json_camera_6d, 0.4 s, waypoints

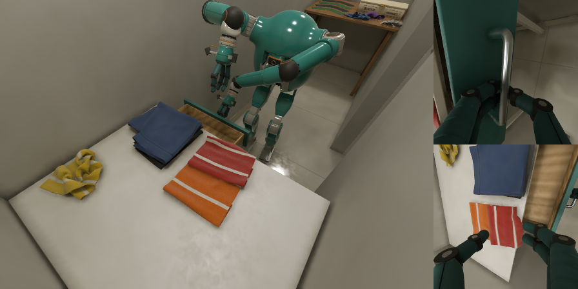R 3 -223 771, -23 87 43, 39 -32 86, 56, tips 0 -37 145, 12 36 147, -12 35 147. L 20 -142 1148, -43 89 16, 40 3 92, 0, tips 0 3 142, 12 -2 144, -12 -2 144. Base. Camera 1490, 2 -65 -76
{"right": {"position": [0.003, -0.223, 0.771], "rotation": [-0.894, -0.361, 0.264, 0.386, -0.324, 0.864], "gripper": 0.056, "thumb": [0.000, -0.037, 0.145], "index": [0.012, 0.036, 0.147], "middle": [-0.012, 0.035, 0.147]}, "left": {"position": [0.020, -0.142, 1.148], "rotation": [-0.814, -0.452, 0.365, 0.396, 0.029, 0.918], "gripper": 0.000, "thumb": [0.000, 0.003, 0.142], "index": [0.012, -0.002, 0.144], "middle": [-0.012, -0.002, 0.144]}, "base": [0.000, 0.000, 0.000]}

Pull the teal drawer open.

{"right": {"position": [0.003, -0.224, 0.771], "rotation": [-0.894, -0.361, 0.264, 0.386, -0.324, 0.864], "gripper": 0.056, "thumb": [0.000, -0.037, 0.145], "index": [0.012, 0.036, 0.147], "middle": [-0.012, 0.036, 0.147]}, "left": {"position": [0.047, -0.175, 1.171], "rotation": [-0.812, -0.455, 0.366, 0.396, 0.031, 0.918], "gripper": 0.000, "thumb": [0.000, -0.017, 0.129], "index": [0.012, 0.012, 0.136], "middle": [-0.012, 0.012, 0.136]}, "base": [0.000, 0.000, 0.000]}
